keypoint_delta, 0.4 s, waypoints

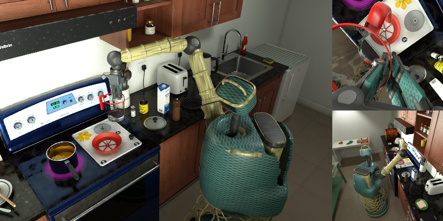R -269 865 1403, -1 100 -5, 21 5 98, 8. Base. Camera 1224, 1 57 82, 100 -2 0

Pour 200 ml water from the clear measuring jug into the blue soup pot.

R503498501499501507495500491 B445506377
